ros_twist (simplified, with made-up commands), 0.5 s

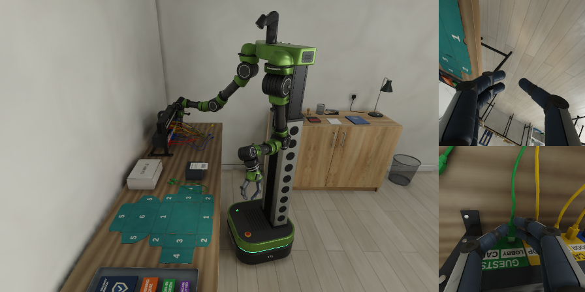R 534 -677 865, 12 10 -99, 12 99 11, 7, tips 0 -13 145, 12 11 147, -12 12 147. L 281 427 881, 33 34 -88, -94 6 -33, 22, tips 0 20 146, 12 -19 147, -12 -19 147. Base. Camera 662 1357 1706, -21 -86 -46, -97 24 -1

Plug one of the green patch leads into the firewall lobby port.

right_twist: {linear: {x: 0.015, y: -0.004, z: 0.000}, angular: {x: -0.02, y: -0.05, z: 0.00}}
right_gripper: {position: 0.000}
right_thumb: {thumb_x: 0.000, thumb_y: 0.000, thumb_z: 0.000}
right_index: {index_x: 0.000, index_y: 0.000, index_z: 0.000}
right_middle: {middle_x: 0.000, middle_y: 0.000, middle_z: 0.000}
left_twist: {linear: {x: 0.000, y: 0.000, z: 0.000}, angular: {x: 0.00, y: 0.00, z: 0.00}}
left_gripper: {position: 0.022}
left_thumb: {thumb_x: 0.000, thumb_y: 0.000, thumb_z: 0.000}
left_index: {index_x: 0.000, index_y: 0.000, index_z: 0.000}
left_middle: {middle_x: 0.000, middle_y: 0.000, middle_z: 0.000}
cmd_vel: {linear: {x: 0.000, y: 0.000}, angular: {z: 0.000}}
